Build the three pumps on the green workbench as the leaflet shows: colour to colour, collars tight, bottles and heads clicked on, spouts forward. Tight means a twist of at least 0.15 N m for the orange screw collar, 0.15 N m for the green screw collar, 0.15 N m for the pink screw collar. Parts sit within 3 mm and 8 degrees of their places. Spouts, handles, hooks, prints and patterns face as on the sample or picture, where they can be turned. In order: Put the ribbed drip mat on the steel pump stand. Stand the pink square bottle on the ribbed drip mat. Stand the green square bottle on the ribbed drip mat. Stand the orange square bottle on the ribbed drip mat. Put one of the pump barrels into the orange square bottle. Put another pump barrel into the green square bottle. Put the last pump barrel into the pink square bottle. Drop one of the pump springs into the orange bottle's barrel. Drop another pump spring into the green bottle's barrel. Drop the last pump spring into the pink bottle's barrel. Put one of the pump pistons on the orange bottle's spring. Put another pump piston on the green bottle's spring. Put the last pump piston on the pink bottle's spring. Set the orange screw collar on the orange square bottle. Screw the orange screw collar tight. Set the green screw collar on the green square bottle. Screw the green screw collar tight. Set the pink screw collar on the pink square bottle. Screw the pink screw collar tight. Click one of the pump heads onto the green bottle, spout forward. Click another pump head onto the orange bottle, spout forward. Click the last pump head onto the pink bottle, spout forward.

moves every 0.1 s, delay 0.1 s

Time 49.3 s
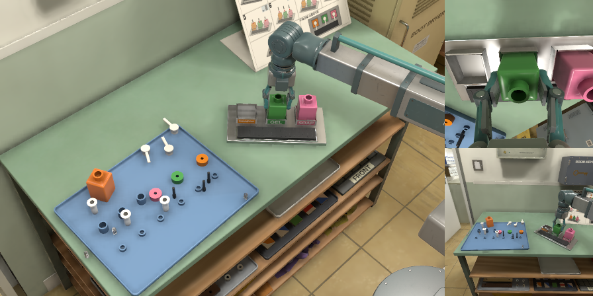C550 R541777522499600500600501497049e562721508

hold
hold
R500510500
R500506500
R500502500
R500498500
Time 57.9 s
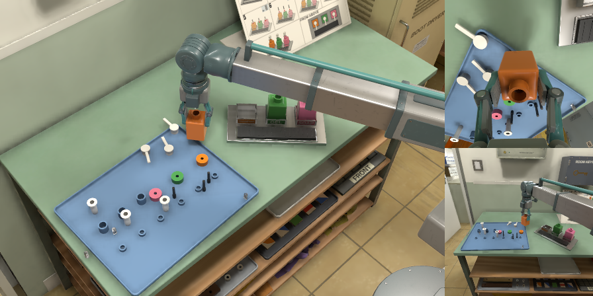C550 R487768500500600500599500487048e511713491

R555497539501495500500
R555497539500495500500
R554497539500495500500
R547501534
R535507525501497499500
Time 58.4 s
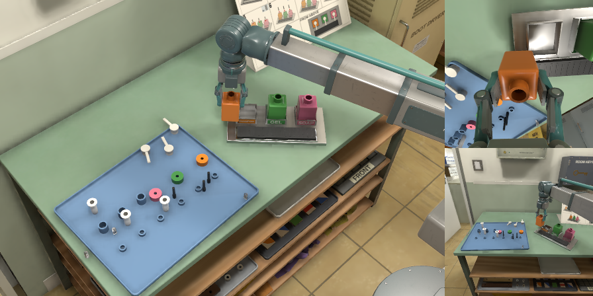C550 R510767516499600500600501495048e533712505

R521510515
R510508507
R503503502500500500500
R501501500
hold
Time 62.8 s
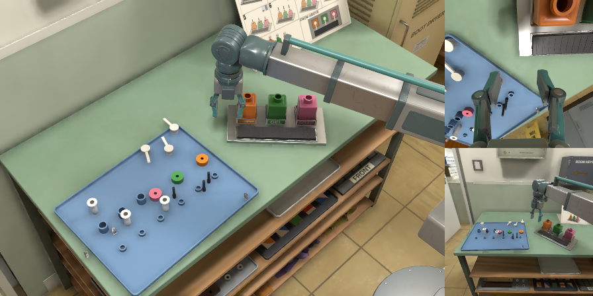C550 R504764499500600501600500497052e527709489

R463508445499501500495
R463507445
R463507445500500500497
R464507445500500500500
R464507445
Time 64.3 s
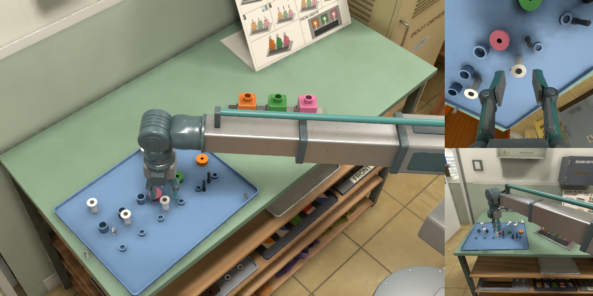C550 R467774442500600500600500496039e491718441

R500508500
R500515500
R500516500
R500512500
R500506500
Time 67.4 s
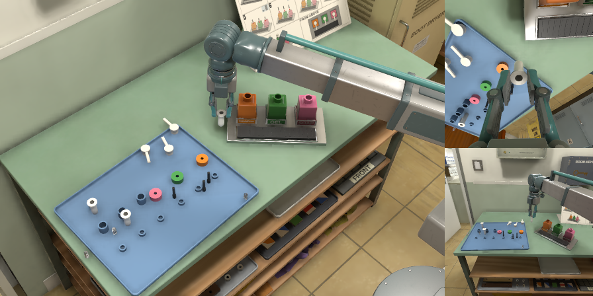C550 R503756497500600500600500495023e525702486

R536491555
R536491554
R531496547
R523503535
R514508521
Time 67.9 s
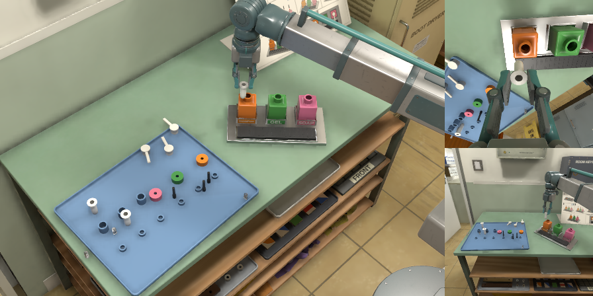C550 R517753519500600500600500495023e538699505

hold
hold
hold
hold
R500502500
R500504500499500499500
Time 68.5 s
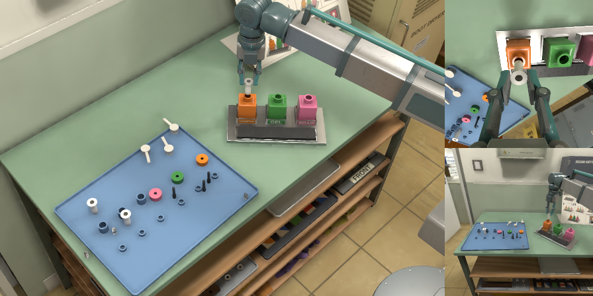C550 R520755523500600500600500495023e541701510

R500505500
R499505500
R500504499
R500505499
R500509499
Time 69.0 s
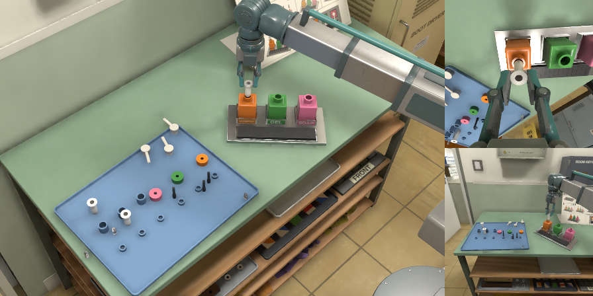C550 R520757522501600499600499495023e541703510

R500515500
R500519499
R500521499
R500520499
R500518499
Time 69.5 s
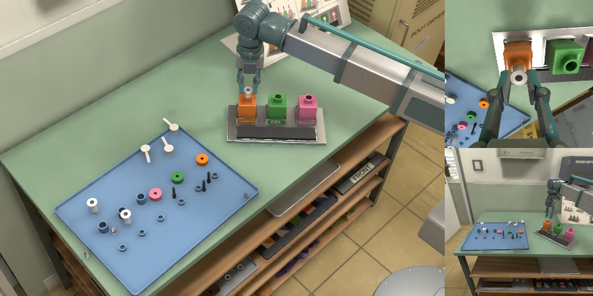C550 R520763522501600499600499495023e541708510

R500512500
hold
hold
hold
R500500500500500500511
hold
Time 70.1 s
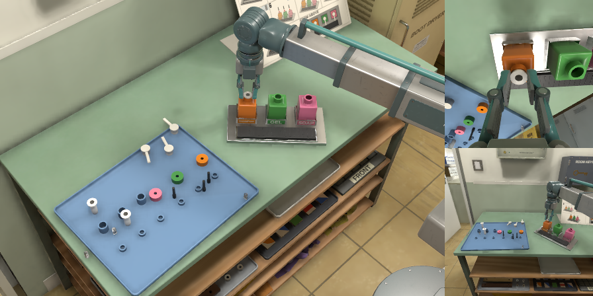C550 R520767522501600499600499495023e541712510

hold
hold
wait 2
R500498499
R498489498
R494480493
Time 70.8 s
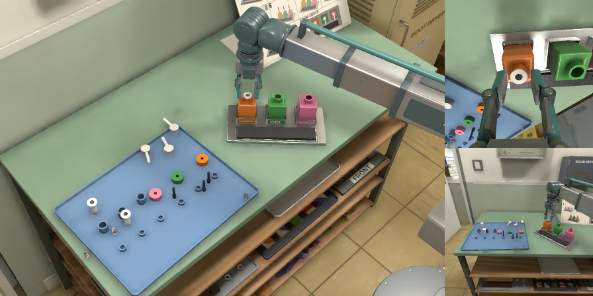C550 R520767522501600499600499495034e541711509

R483482480
R471490465
R462499455
R458503450
R457506449
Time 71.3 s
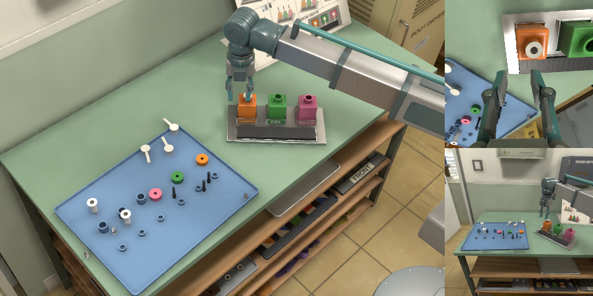C550 R512762513501600499600499495034e533707502

R456506448
R456507448
R457506448500500501503
R457507449
R457507449
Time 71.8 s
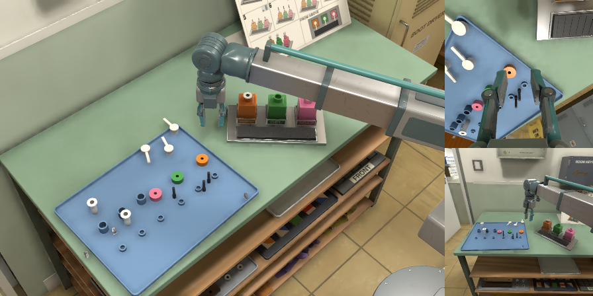C550 R493764491501600500600499495034e517709483

R457507449
R457506448
R457506448
R457506448
R457506449
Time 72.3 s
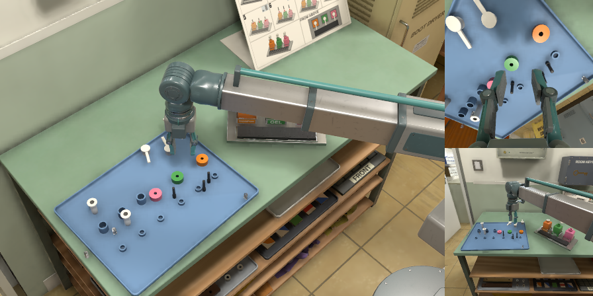C550 R473767467500600500600500495037e496712461

R457506449
R456506449
R456507448
R457507448
R459507451
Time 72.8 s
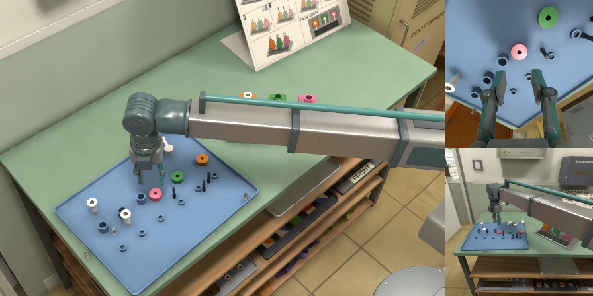C550 R457770448500600500600500495037e482714446

R467510460
R476512472
R487510485
hold
hold
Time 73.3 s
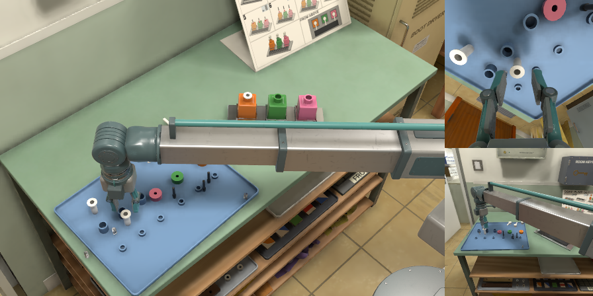C550 R444774432500600500600500495037e469717432

hold
hold
R500508500
R501516500
R501517500
R500513500
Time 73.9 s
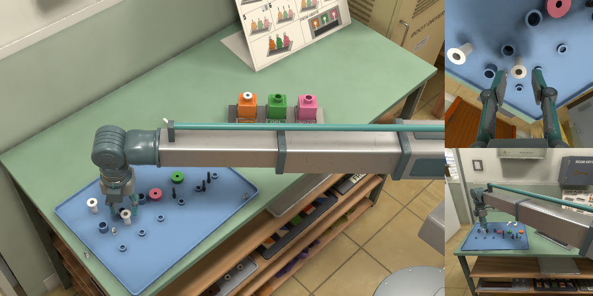C550 R444776432500600500600500495037e469719432

hold
hold
hold
R500500500501500500483
hold
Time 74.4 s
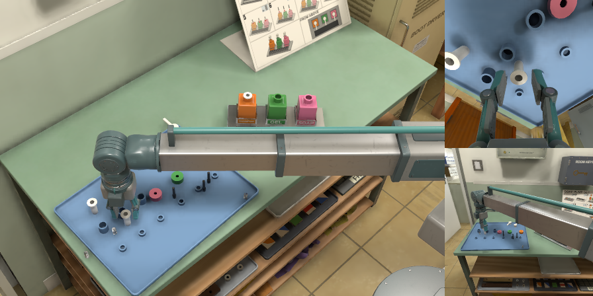C550 R444780432500600500600500495037e469722432

hold
hold
hold
hold
R502494502
R505483504499500500494
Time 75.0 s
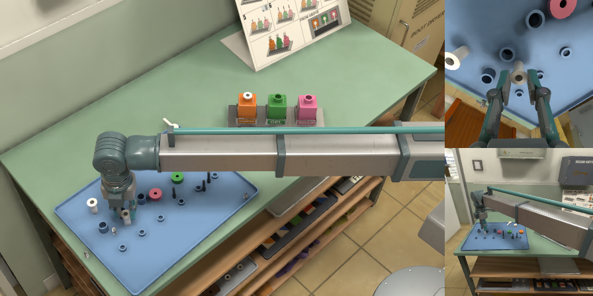C550 R444780432500600500600500495024e469722431

R514474513
R527471525
R539472536
R546473543
R549475545
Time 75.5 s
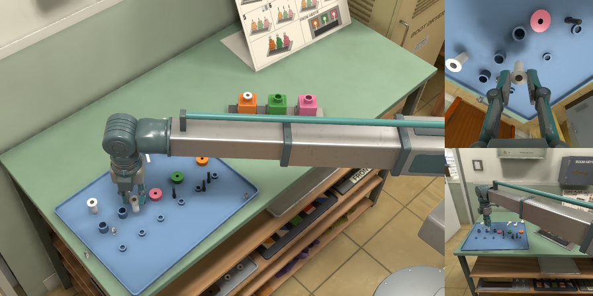C550 R451770439500600500600500495024e476714438

R549477545
R549478545
R550479546501500500500
R550480546
R550482547
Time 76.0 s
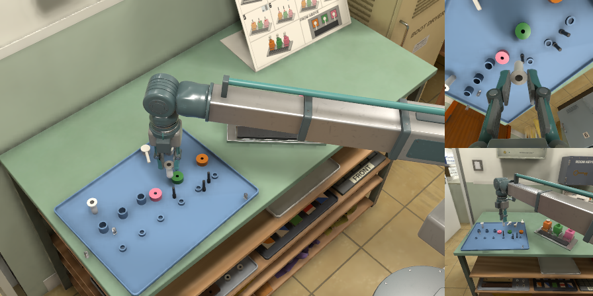C550 R472760458500600499600500495024e496706455

R550484547
R550486547
R551487547
R552489547
R552491547
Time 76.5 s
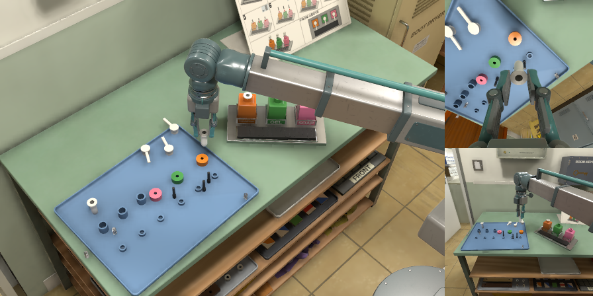C550 R493753477499600500600501495024e517700471

R552493548
R551495548
R552497548
R552499548
R552500548
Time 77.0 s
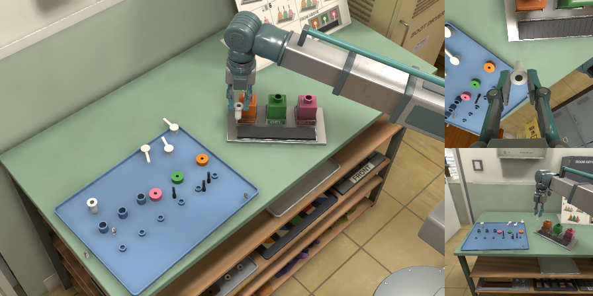C550 R515751498499600500600501495024e538698488

R552502548
R551504547
R544507541
R533512530
R520513518
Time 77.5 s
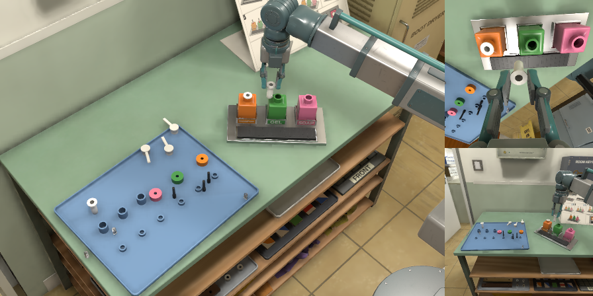C550 R538752519499600500600501495024e560699506

hold
hold
hold
hold
R499502500
R499503500500500499500
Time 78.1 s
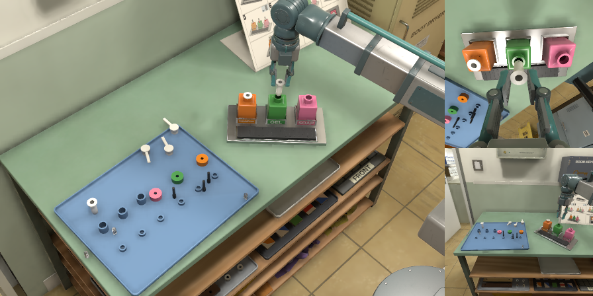C550 R541755522500600500600500495024e562702508

R499504500
R499504499
R500505499
R500506500
R500510500
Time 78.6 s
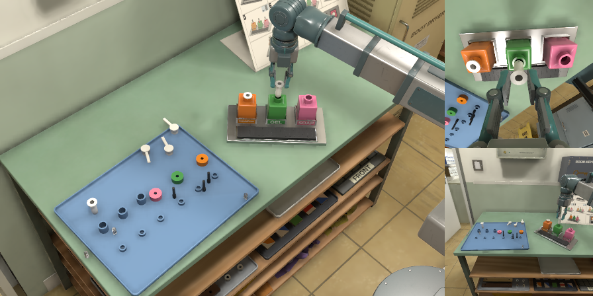C550 R541756522501600500600499495024e561703508

R500515500
R500519499
R500521499
R500520499
R500517499
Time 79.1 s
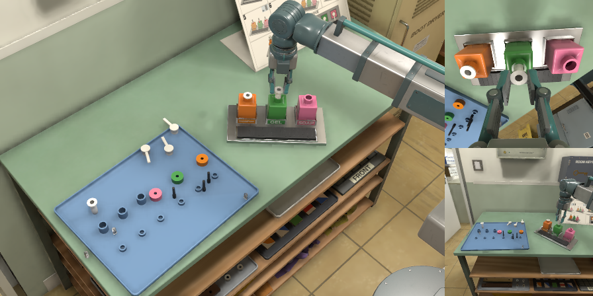C550 R541763522501600500600499495024e561709507

R500511499
hold
hold
hold
hold
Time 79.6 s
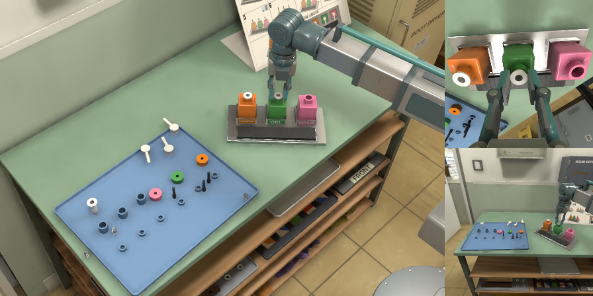C550 R541767521501600500600499495024e561712507

R500500500499500500510
hold
hold
hold
hold
hold
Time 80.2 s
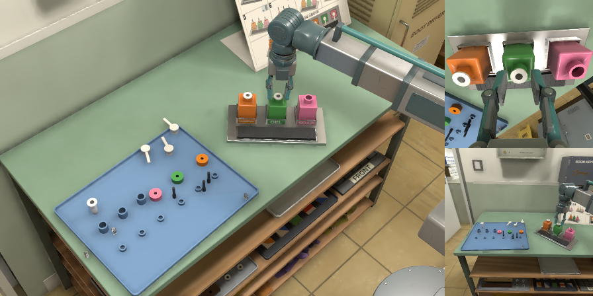C550 R541767521501600499600499495034e561712508

R499494499
R497484497
R486480490
R469485479
R454494469
R446501464
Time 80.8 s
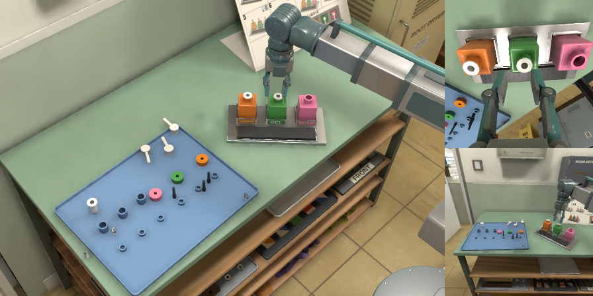C550 R537762519501600500600499495034e557707505

R444504462
R443505461
R443505461
R443505461
R444505461500500501500
